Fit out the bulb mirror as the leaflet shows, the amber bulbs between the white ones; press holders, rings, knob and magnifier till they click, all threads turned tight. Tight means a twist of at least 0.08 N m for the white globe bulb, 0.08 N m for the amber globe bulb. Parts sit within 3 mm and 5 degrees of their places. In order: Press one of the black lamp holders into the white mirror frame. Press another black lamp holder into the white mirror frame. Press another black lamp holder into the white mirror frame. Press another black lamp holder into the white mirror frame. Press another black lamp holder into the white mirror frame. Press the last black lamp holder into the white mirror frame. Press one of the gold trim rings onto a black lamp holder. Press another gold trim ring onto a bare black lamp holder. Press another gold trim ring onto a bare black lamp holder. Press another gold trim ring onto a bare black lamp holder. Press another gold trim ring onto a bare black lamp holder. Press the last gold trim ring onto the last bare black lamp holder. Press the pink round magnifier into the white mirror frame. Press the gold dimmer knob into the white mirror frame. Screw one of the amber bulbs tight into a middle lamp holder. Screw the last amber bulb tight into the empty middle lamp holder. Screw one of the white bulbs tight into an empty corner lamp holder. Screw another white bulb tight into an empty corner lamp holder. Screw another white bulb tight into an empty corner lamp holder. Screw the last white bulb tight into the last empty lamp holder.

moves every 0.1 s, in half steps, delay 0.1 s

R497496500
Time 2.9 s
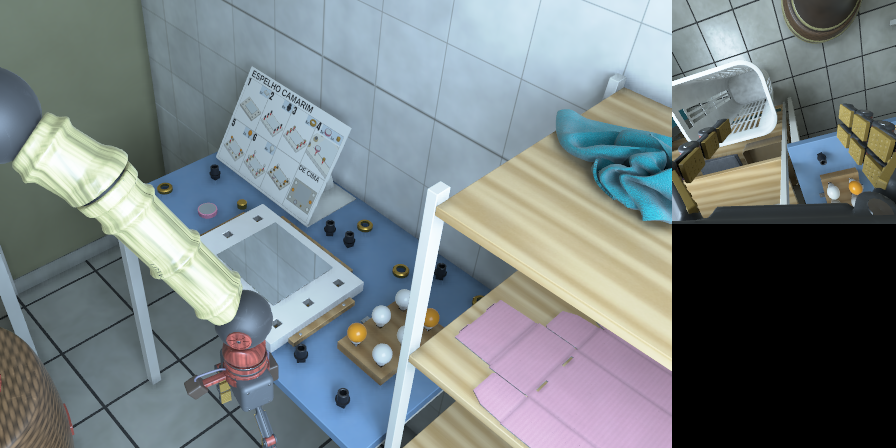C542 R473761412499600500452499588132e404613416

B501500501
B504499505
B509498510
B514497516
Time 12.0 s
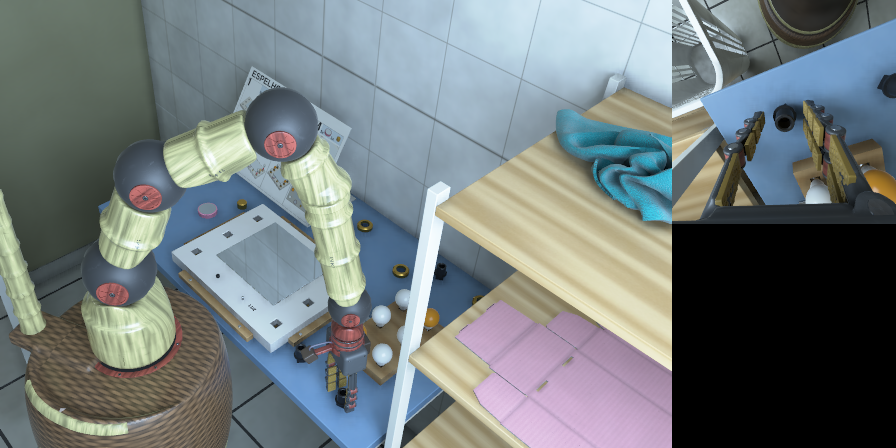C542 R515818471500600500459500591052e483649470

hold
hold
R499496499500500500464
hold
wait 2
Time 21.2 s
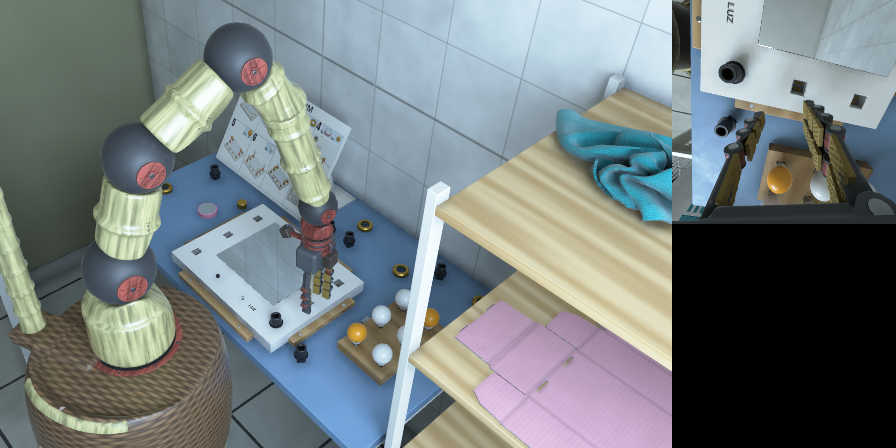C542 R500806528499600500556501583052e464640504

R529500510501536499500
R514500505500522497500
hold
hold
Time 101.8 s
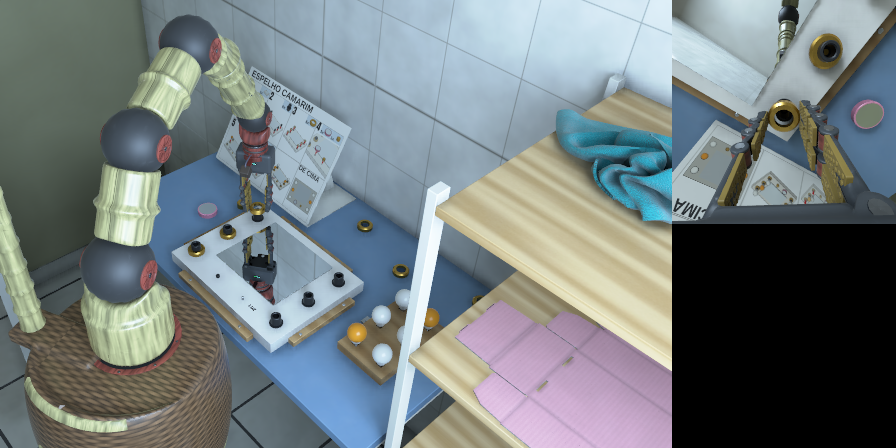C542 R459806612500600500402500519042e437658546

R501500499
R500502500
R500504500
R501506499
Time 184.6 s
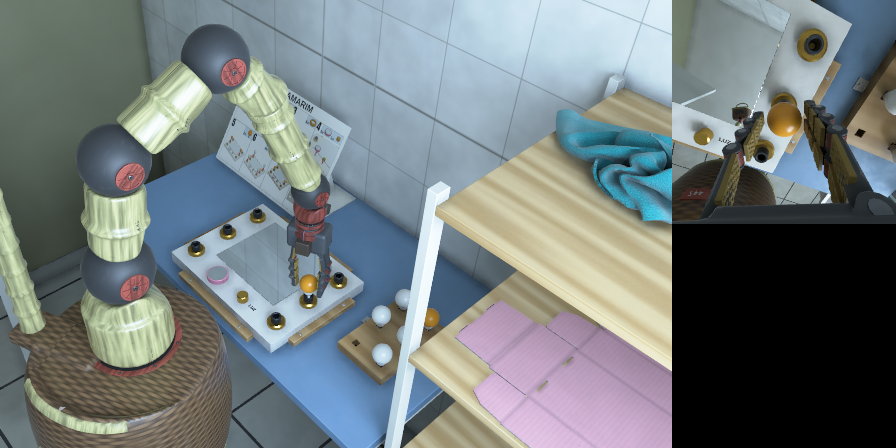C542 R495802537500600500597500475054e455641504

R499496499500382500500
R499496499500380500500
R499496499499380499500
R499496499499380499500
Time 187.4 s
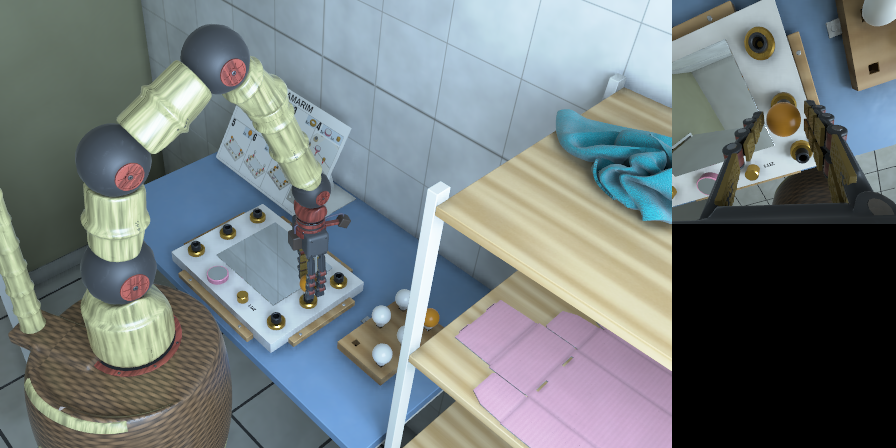C542 R495802537500600500542500409054e455641504

hold
R497498497
hold
hold
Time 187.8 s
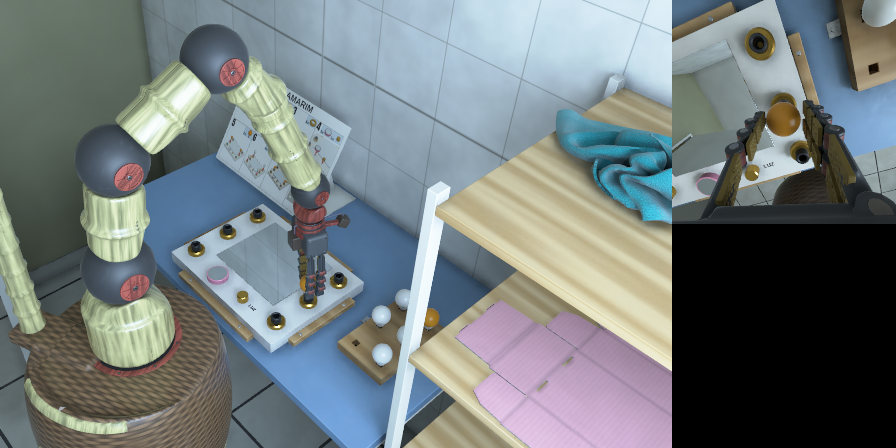C542 R495802537500600500543500410047e455641504

hold
hold
R499498499500518500500
R499500499500564500500
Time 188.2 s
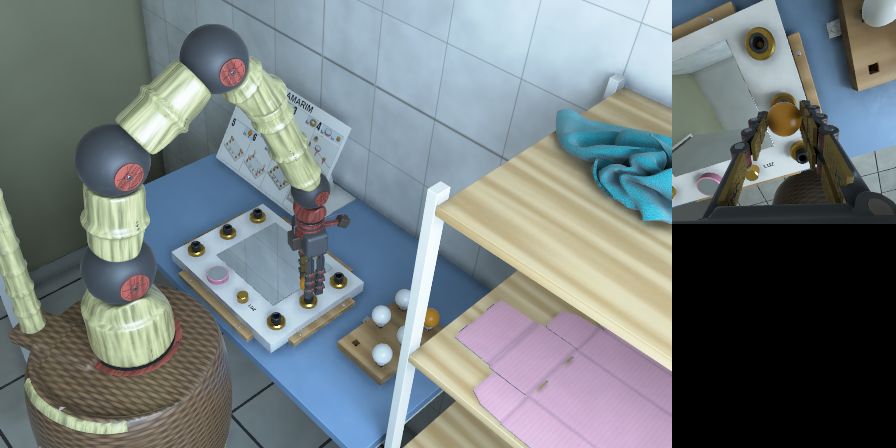C542 R495802537500600500541500409042e455641504

R499500499501604501500
R499500499501618501500
R499500499500620500500
R499500499500620500500
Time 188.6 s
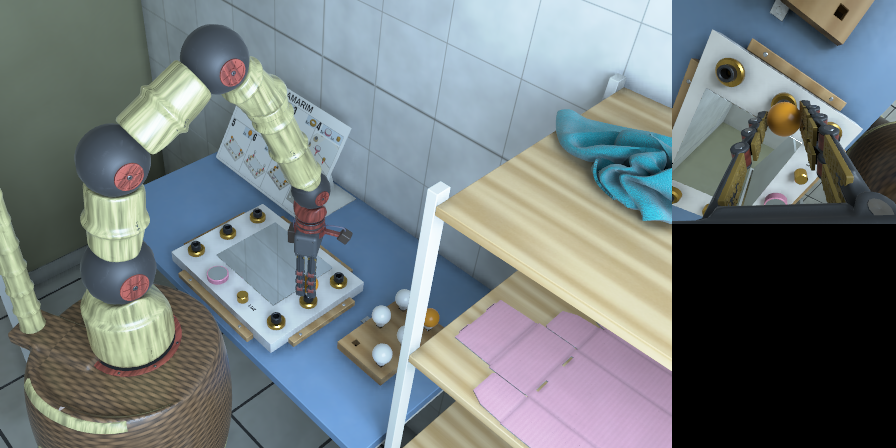C542 R495802537500600500469500405042e455641504

R497500497501620501500
R497500497501620501500
R497500497500622500500
R497500497500620500500
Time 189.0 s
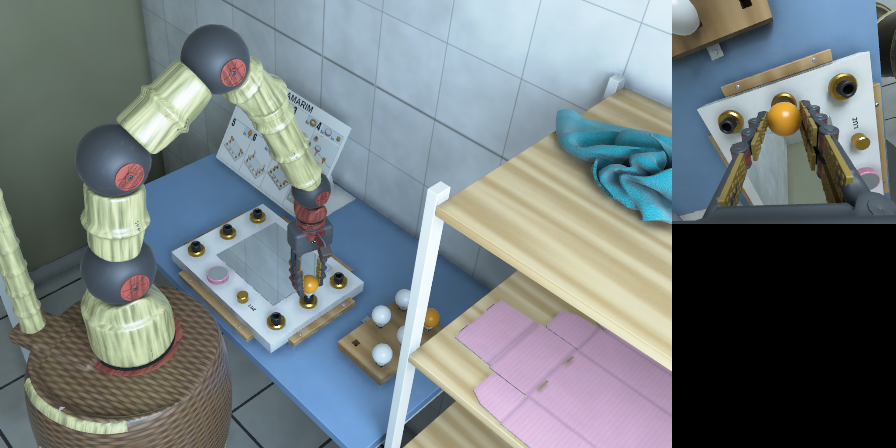C542 R495802537500600500406500465042e455642504

R497500497501620501500
R497500497501620501500
R497500497500620500500
R497500497500620500500
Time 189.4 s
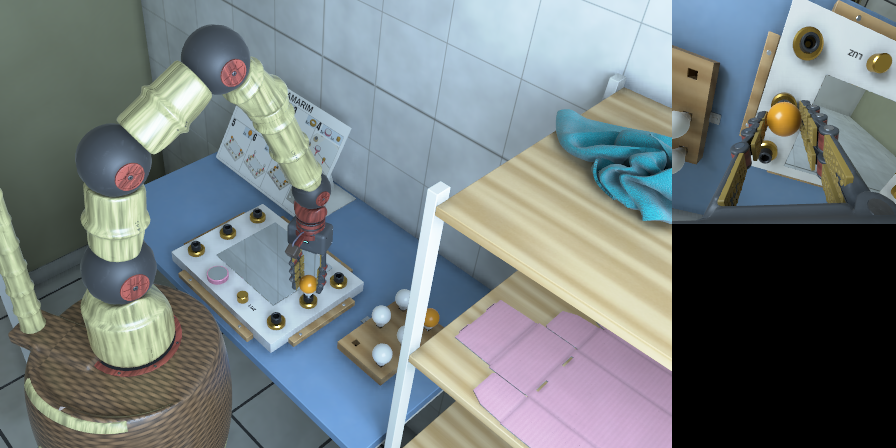C542 R495802537500600500414500551042e455642504

R497500497501620501500
R497500497501620501500
R497500497500620500500
R497500497500620500500
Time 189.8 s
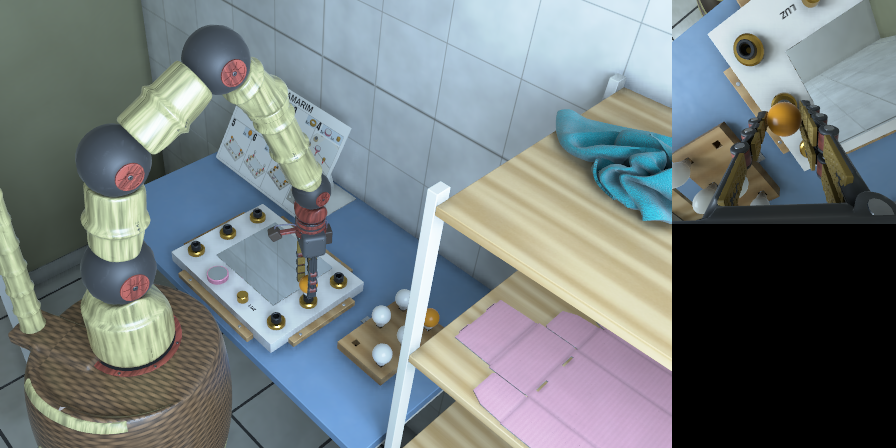C542 R495802537500600500486500599042e455642504

R497500497500620500500
R497500497501620501500
R499500499501620501500
R499500499500620500500
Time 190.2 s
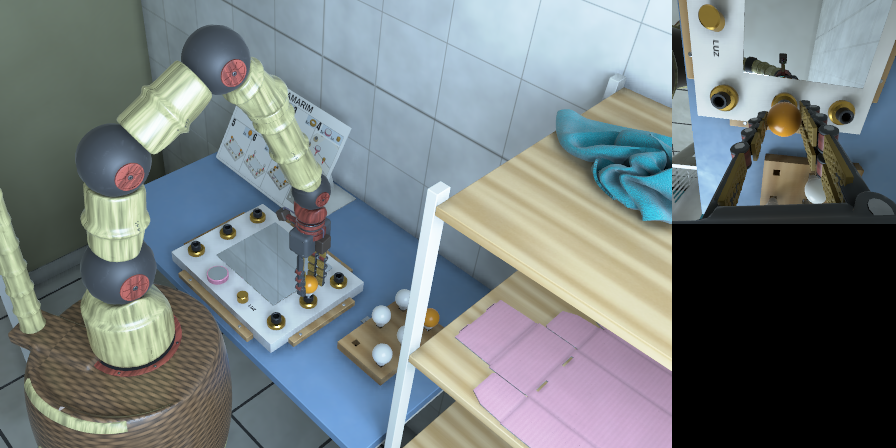C542 R495802537499600500569500573042e455642504

R497500500500620500500
R497500500500620500500
R499500499500620500500
R499500499500620500500
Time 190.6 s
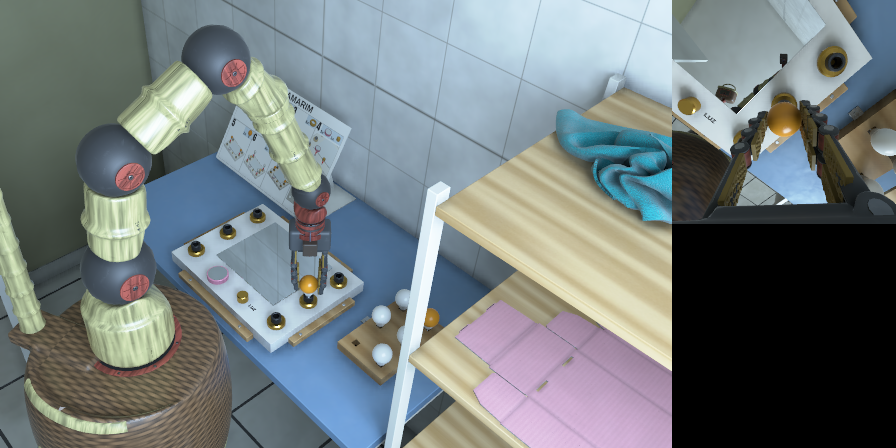C542 R495802537500600500600500491042e455642504

R499500499500602500500
R499500499500556500500
hold
hold
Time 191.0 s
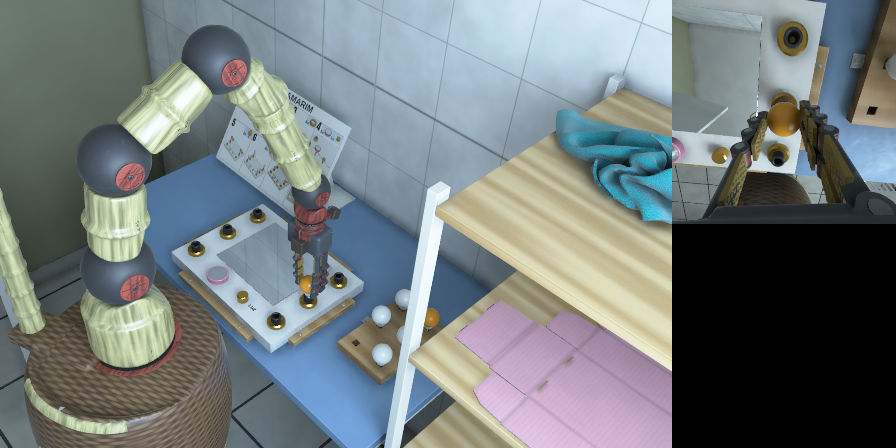C542 R495802537499600500578500438042e455642504

R499498499501498499512
hold
R500498497500500500500
hold
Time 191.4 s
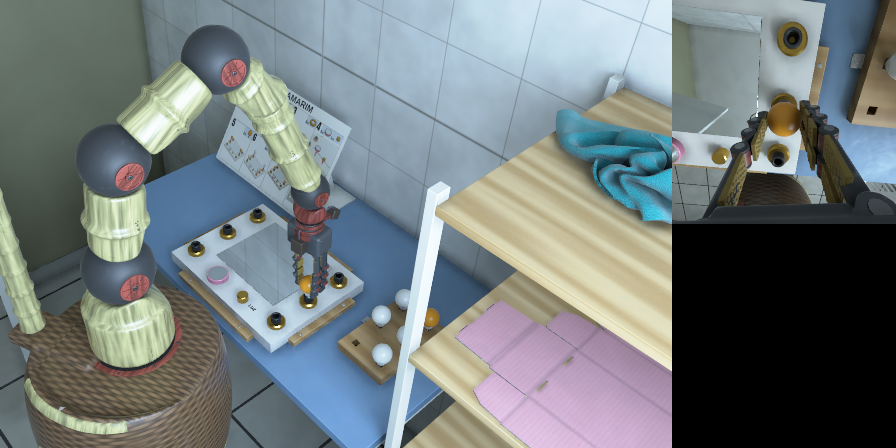C542 R495802537500600500579500438042e455642504

hold
R499498499
hold
hold
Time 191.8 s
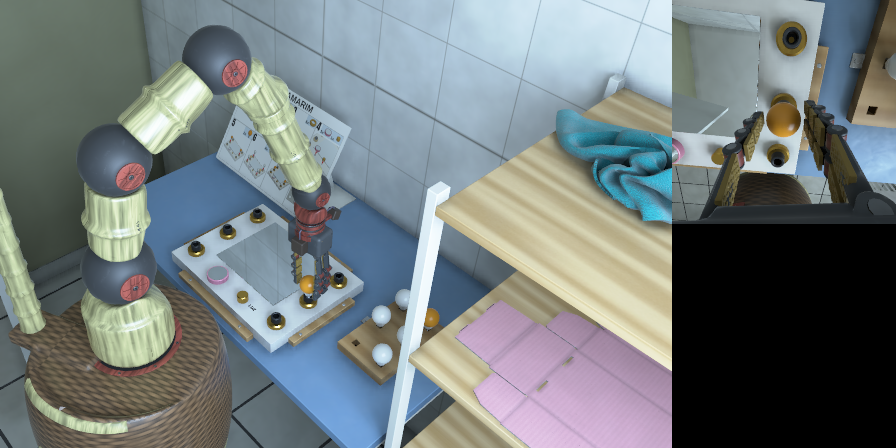C542 R495803537500600500578500438054e455642504

R499498499500496500500
R499498499500462500500
R499496499500418500500
R497496497500394500500
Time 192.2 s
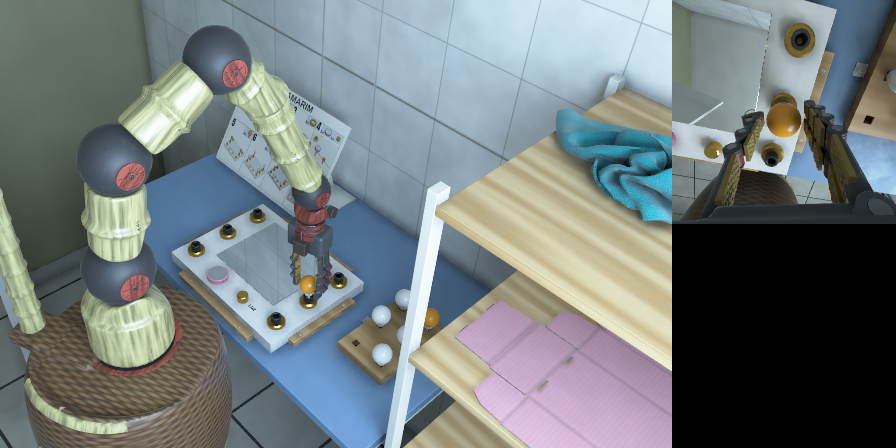C542 R495803537499600500589500455054e456642504

R497496497501388499500
R499496499501386499500
R499496499499386499500
R499496499499388499500
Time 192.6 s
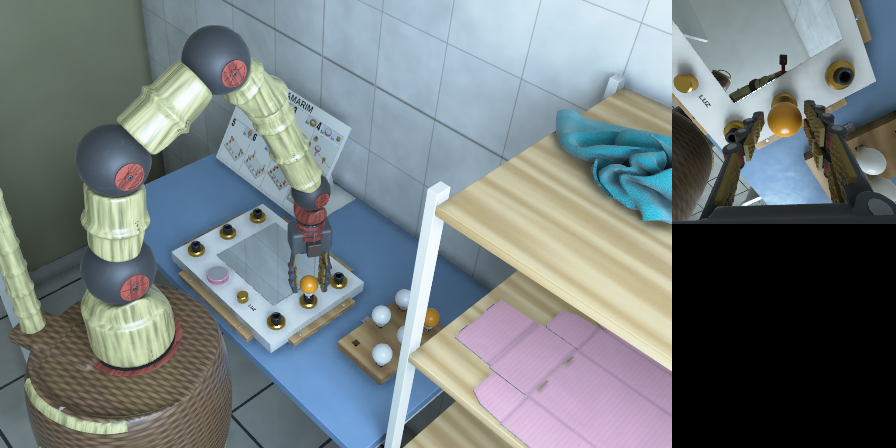C542 R495803537500600500593500536054e455642504

R499496499500388500500
R499496499500388500500
R499496499500388500500
R499498499499388499500
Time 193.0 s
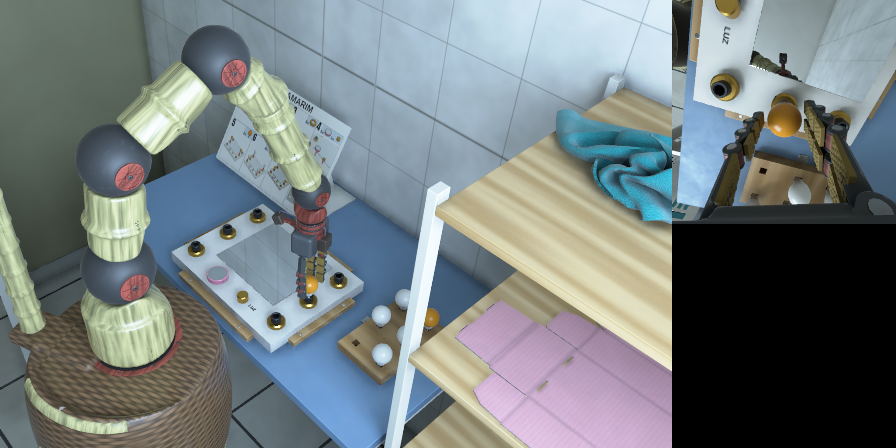C542 R495802537499600500535500594054e455642504

R499498499499388499500
R497496497500386500500
R499496499500386500500
R499498499500388500500
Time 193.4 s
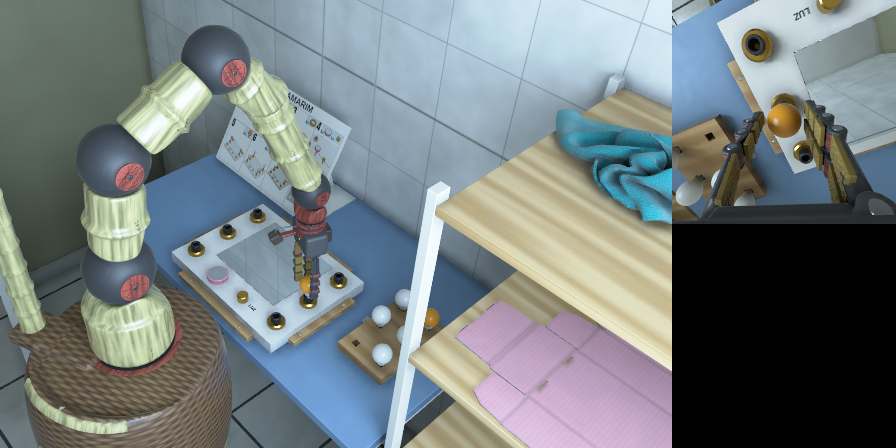C542 R495802537499600500452500588054e455642504

R499498499500392500500
R499496499500426500500
R499496499501470499500
hold
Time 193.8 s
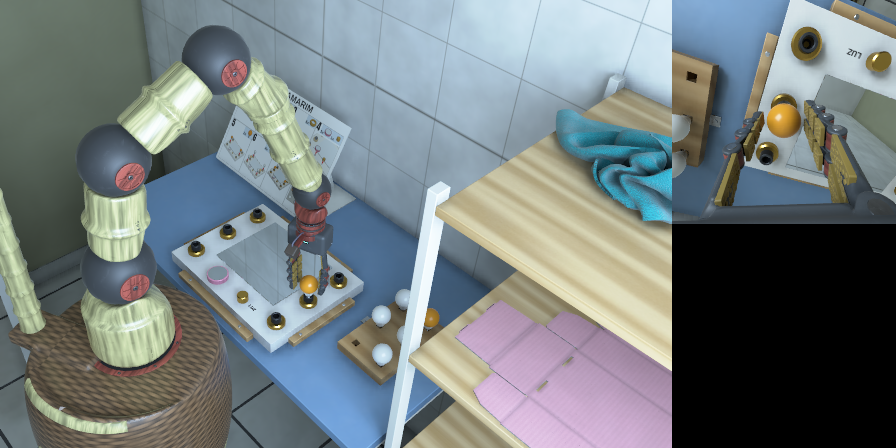C542 R495802537499600500409499542054e455642504

hold
R499496499500500500484
hold
R499498499
hold
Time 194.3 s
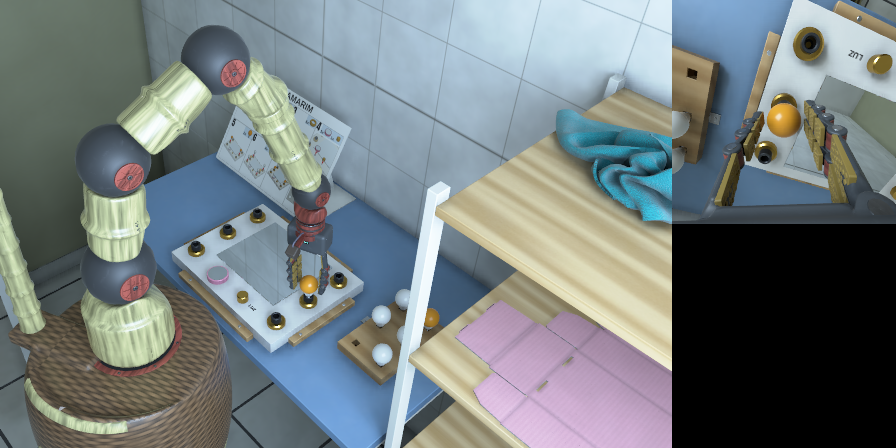C542 R495802537500600500409499541054e455642504

hold
hold
hold
hold
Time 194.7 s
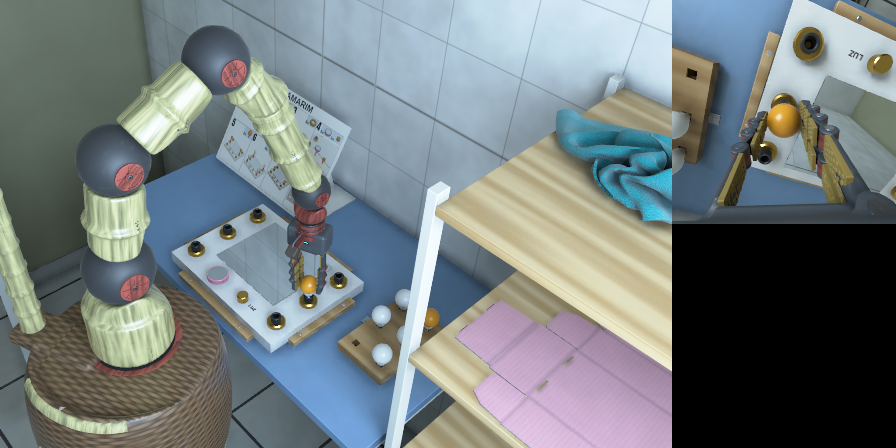C542 R495802537499600500409499541042e455642504

R499496499500504500500
R499498499500536500500
R499498499500580500500
R499500499500602500500
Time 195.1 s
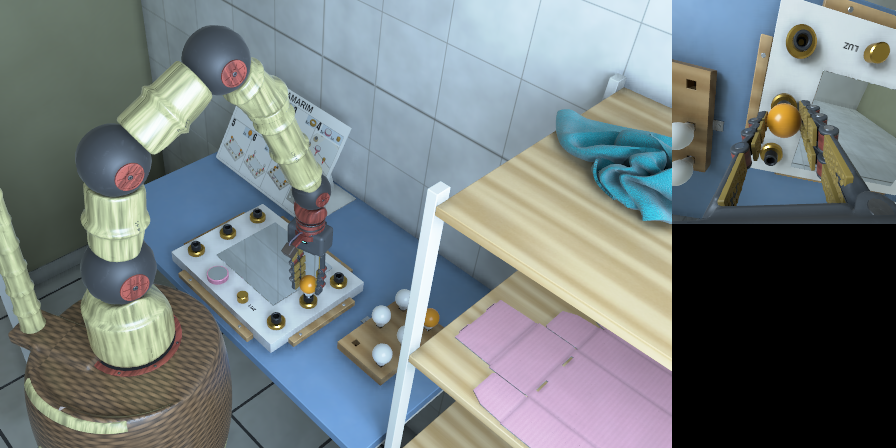C542 R495802537499600500418499558042e455642504

R499500499500608500500
R499500499500608500500
R499500499500608500500
R499500499500608500500
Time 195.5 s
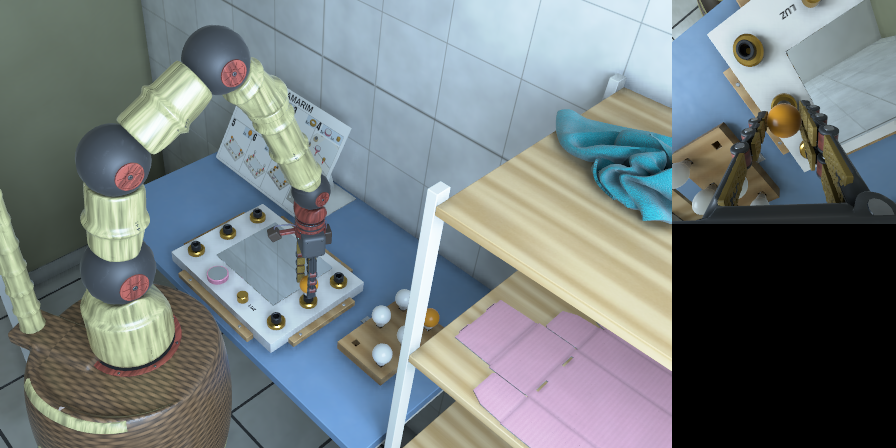C542 R495803537500600500485500599042e455642504

R500500497501608501500
R500500497501608501500
R498500496500610500500
R497500497500610500500
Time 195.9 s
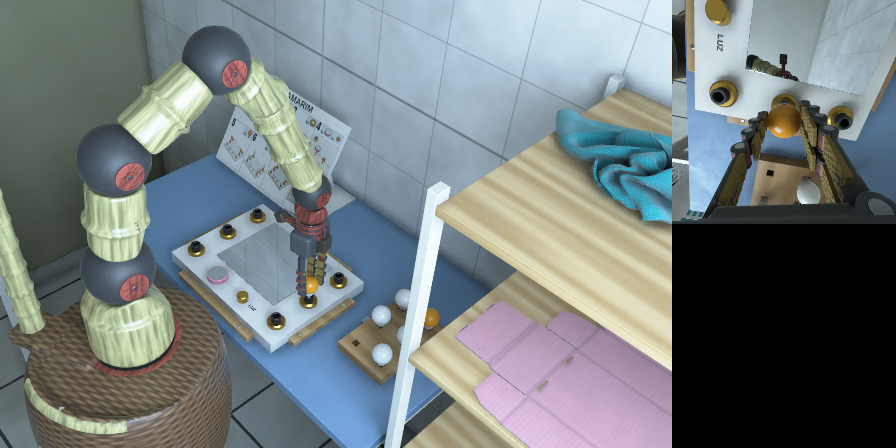C542 R495803537499600500562501579042e456642504

R497500497500606500500
R497500497500590500500
R497500497500570500500
R497500497500558500500
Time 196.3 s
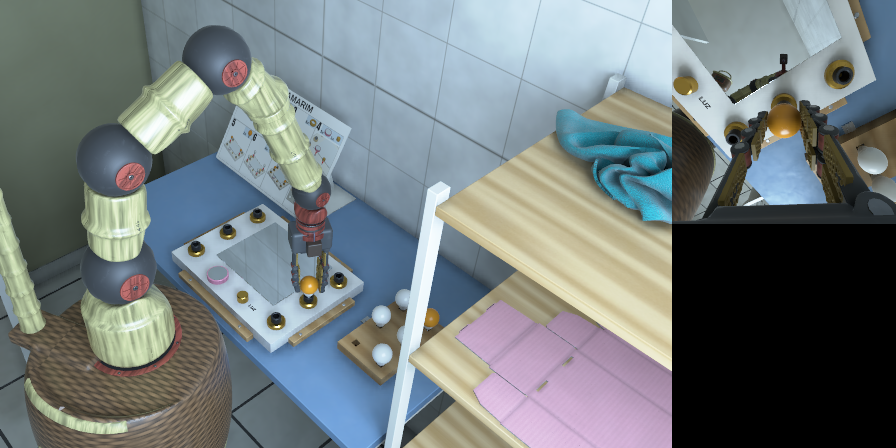C542 R495803537499600500598501518042e456642504

R497500497500554500500
R497500497500538500500
hold
hold
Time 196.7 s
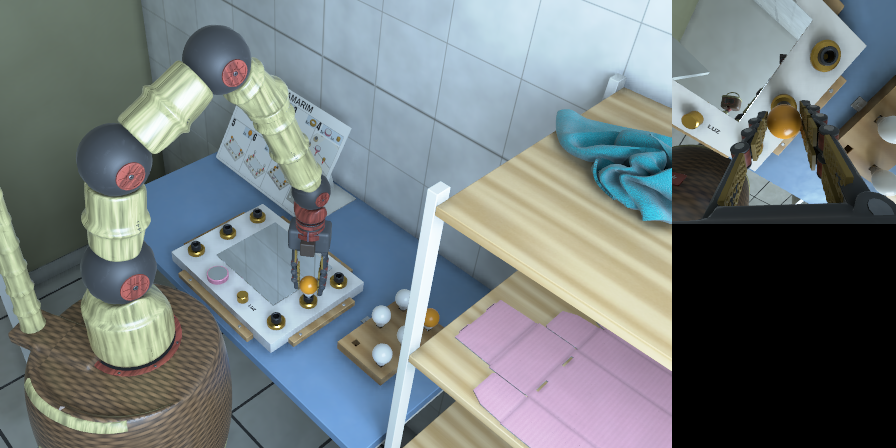C542 R495803537500600500599500487042e455642504

R497498494500502500522
hold
hold
hold
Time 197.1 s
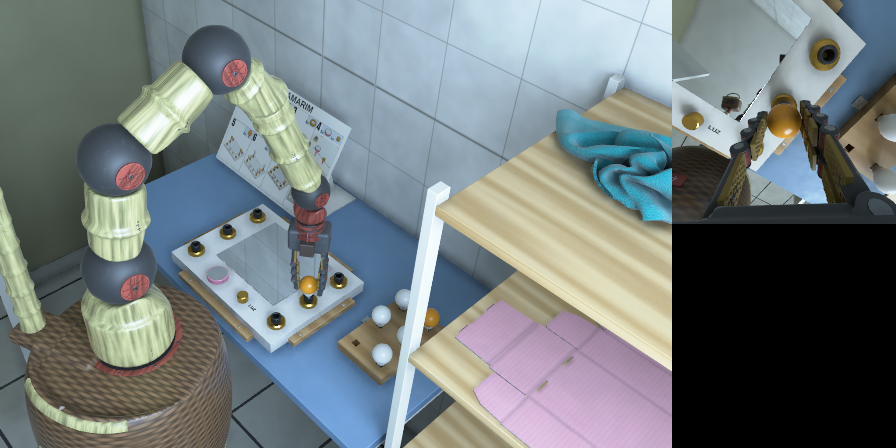C542 R495803537500600500599500486045e455642504

hold
hold
hold
hold
R499480499500486500500
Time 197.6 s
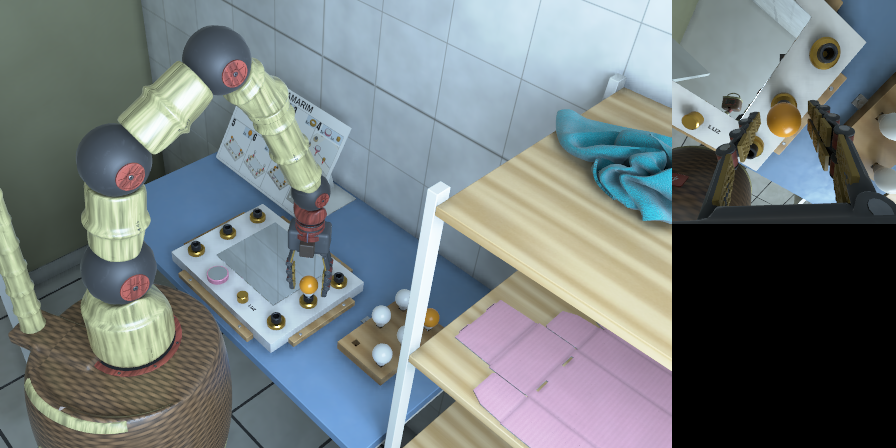C542 R495803537500600500599500486064e456642504

R499460499500470500500
R500450497500464500500
R506454497500464500500
R531464493500464500500
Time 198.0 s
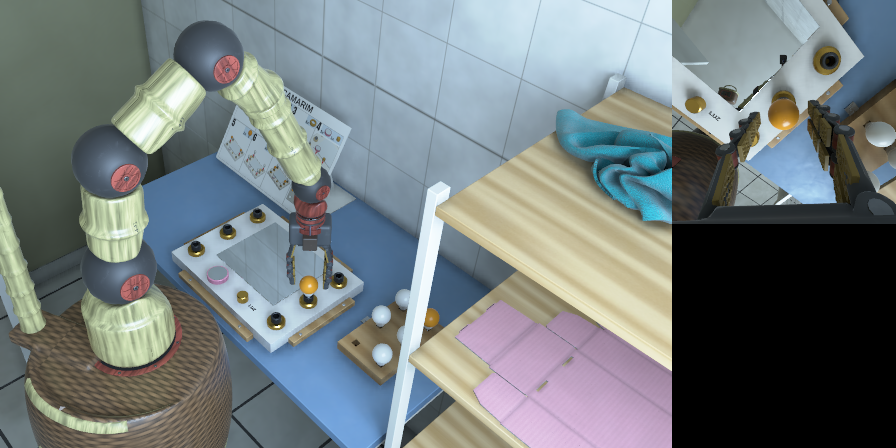C542 R495797536500600500600500504064e452638501

R557474487500464500500
R578484482500464500500
R590490479499464499500
R594494477499464499500
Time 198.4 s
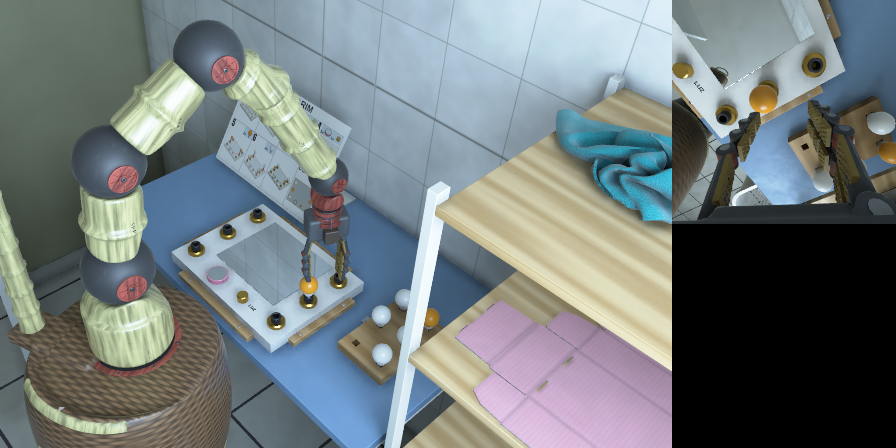C542 R506791534500600501595500531064e455638498

R595496479499464499500
R592500479499464499500
R591500480499464499500
R591500480500464497500
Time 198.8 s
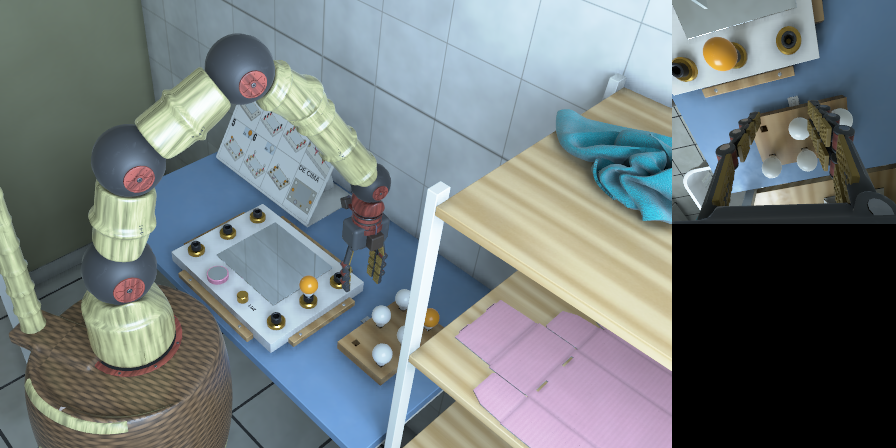C542 R527791530499600500583501555064e467643497

R591502480500464497500
R590504479500464497500
R590506479500464497500
R585508480500464497500
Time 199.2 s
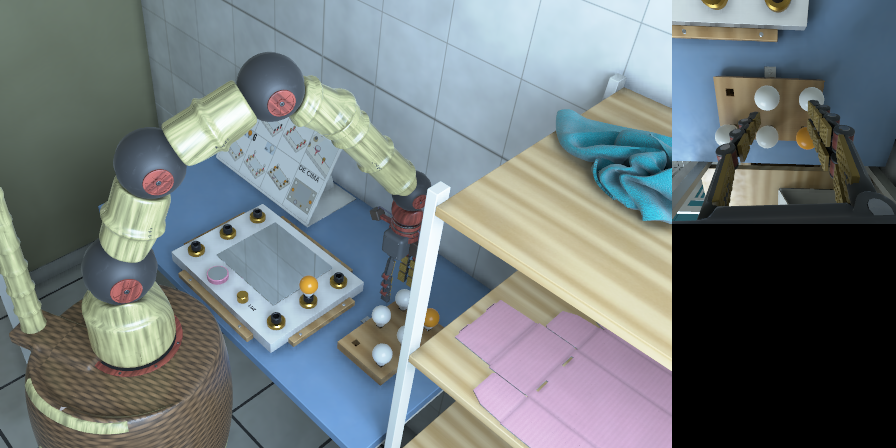C542 R547792525499600500565501576064e478650496

R576510482500464497500
R556510486500464497500
R535508491500468497500
R514504497500480497500
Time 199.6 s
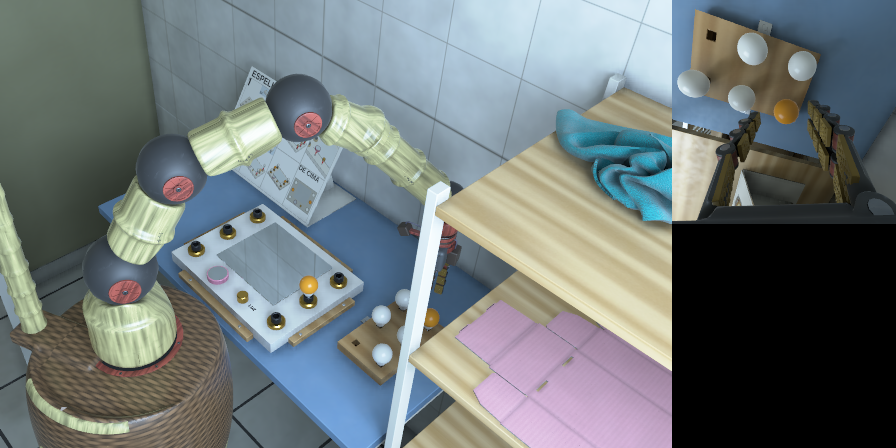C542 R564795522499600500542500591064e488658495

R501498499
hold
hold
R499522499
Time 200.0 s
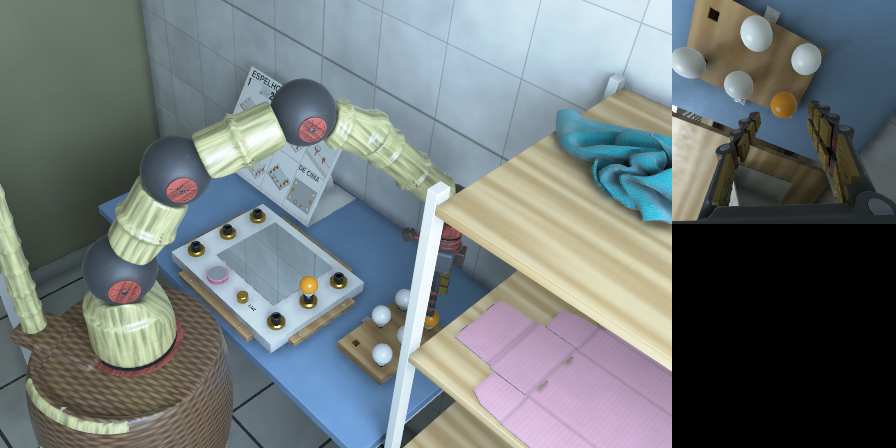C542 R566796521500600500534500594064e490659495

R499546499
R496554499
R497544500
R496536499
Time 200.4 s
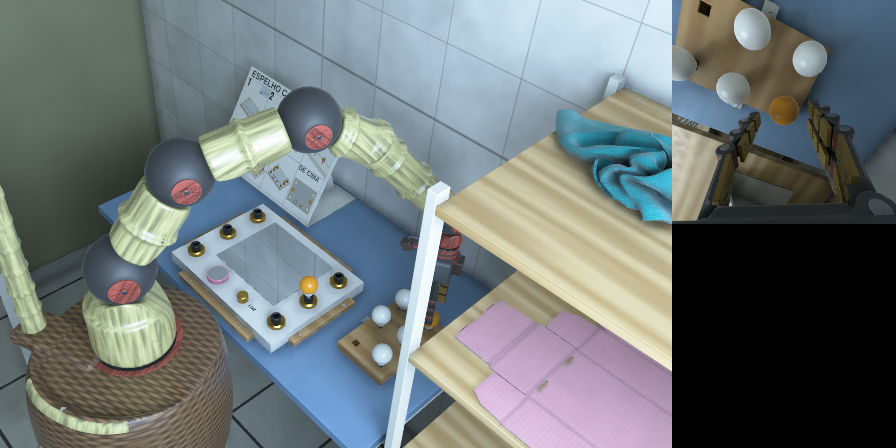C542 R566804521499600500534500594064e493664496

R496526499
R497514500
hold
R499496499
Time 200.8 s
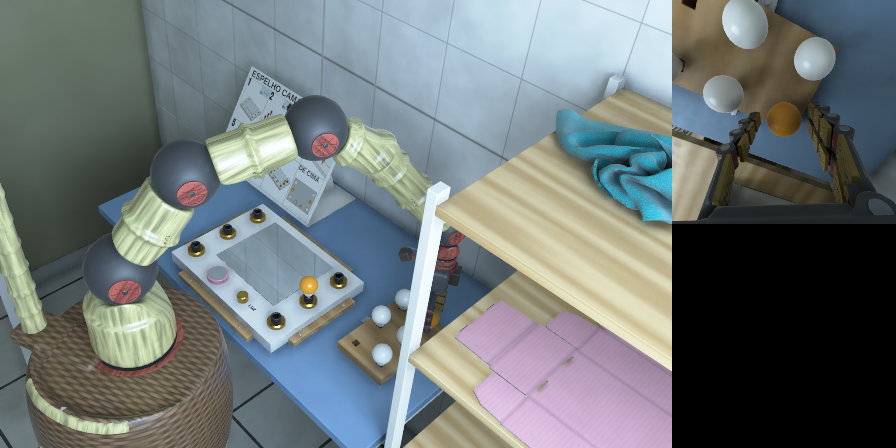C542 R566811521500600500534500594064e495668497

hold
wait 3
R496494499
hold
hold
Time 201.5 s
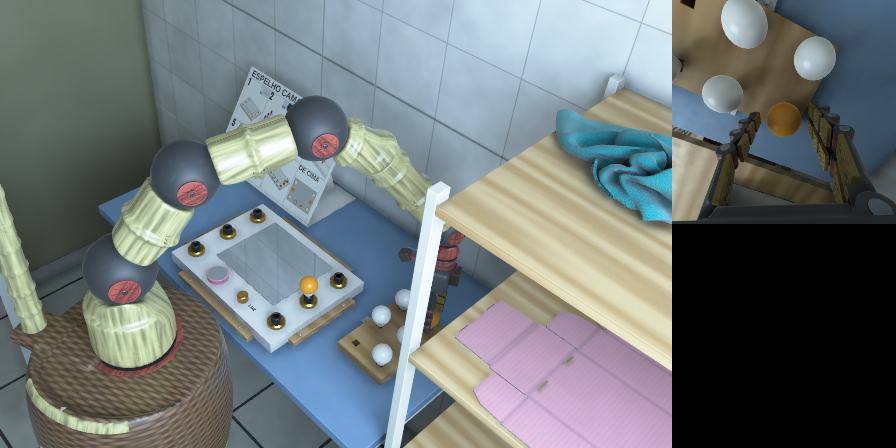C542 R566811521500600500534500594064e495668497

hold
R499496499500500500476
hold
hold
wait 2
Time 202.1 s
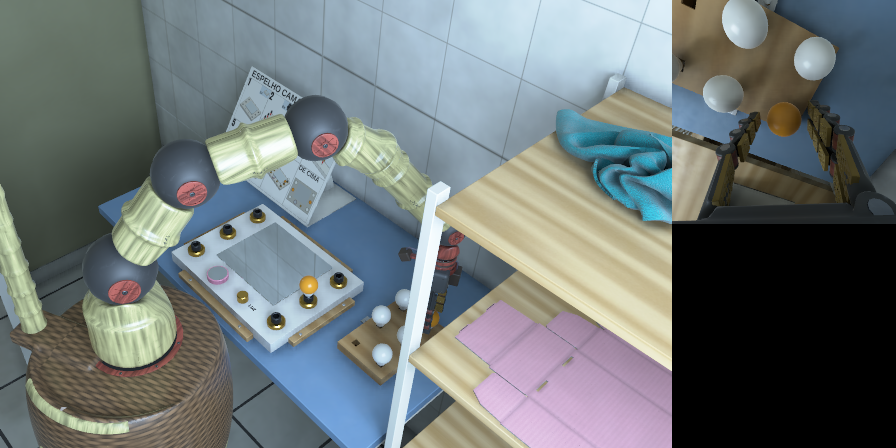C542 R566811521500600500534500594064e495668497

hold
hold
hold
R496494499500498500500
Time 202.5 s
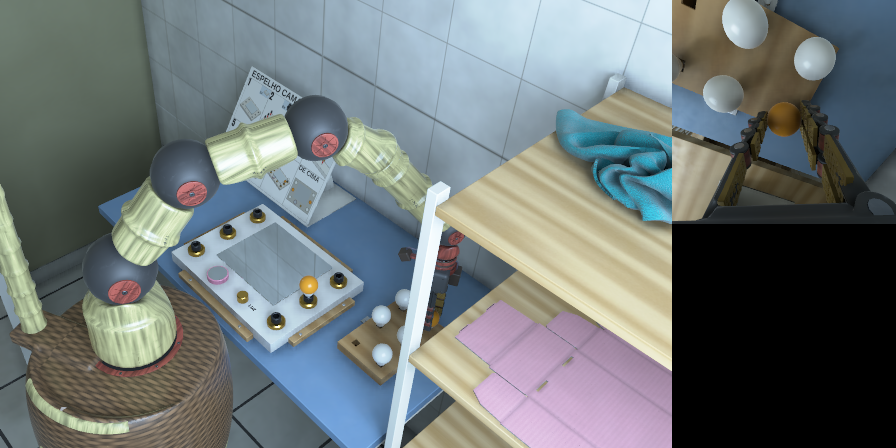C542 R566811521500600500534500594042e495668497

R496476499500490500497
R497454500500482500500
R493432502499478499500
R483420506500478500500
